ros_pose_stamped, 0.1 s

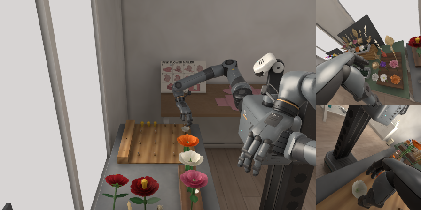R 365 -420 95, 1 0 -100, -34 94 0, 61, tips 17 8 124, 27 86 125, 6 86 125, -13 40 67. L 299 478 472, 1 0 -100, -82 -58 -1, 96, tips 17 13 122, 29 -106 123, 6 -107 125, -18 -107 121. Base. Camera 594 1067 910, -3 -91 -42, -100 4 -1
right_pose: {position: {x: 0.3651, y: -0.4205, z: 0.0948}, orientation: {x: -0.174, y: 0.985, z: 0.001, w: 0.004}}
right_gripper: {position: 0.0615}
right_thumb: {thumb_x: 0.0169, thumb_y: 0.0079, thumb_z: 0.1238}
right_index: {index_x: 0.0271, index_y: 0.0858, index_z: 0.1248}
right_middle: {middle_x: 0.0056, middle_y: 0.0860, middle_z: 0.1246}
right_ring: {ring_x: -0.0131, ring_y: 0.0402, ring_z: 0.0671}
left_pose: {position: {x: 0.2991, y: 0.4784, z: 0.4718}, orientation: {x: -0.888, y: 0.461, z: -0.002, w: 0.003}}
left_gripper: {position: 0.0960}
left_thumb: {thumb_x: 0.0169, thumb_y: 0.0126, thumb_z: 0.1220}
left_index: {index_x: 0.0291, index_y: -0.1060, index_z: 0.1235}
left_middle: {middle_x: 0.0056, middle_y: -0.1069, middle_z: 0.1246}
left_ring: {ring_x: -0.0180, ring_y: -0.1070, ring_z: 0.1210}
base: {forward: 0.0000, left: 0.0000, turn_left: 0.000}

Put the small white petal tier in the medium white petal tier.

right_pose: {position: {x: 0.3652, y: -0.4205, z: 0.0791}, orientation: {x: -0.177, y: 0.984, z: 0.001, w: 0.004}}
right_gripper: {position: 0.0614}
right_thumb: {thumb_x: 0.0170, thumb_y: 0.0074, thumb_z: 0.1238}
right_index: {index_x: 0.0273, index_y: 0.0857, index_z: 0.1248}
right_middle: {middle_x: 0.0056, middle_y: 0.0859, middle_z: 0.1246}
right_ring: {ring_x: -0.0132, ring_y: 0.0402, ring_z: 0.0665}
left_pose: {position: {x: 0.2995, y: 0.4783, z: 0.4717}, orientation: {x: -0.888, y: 0.461, z: -0.001, w: 0.003}}
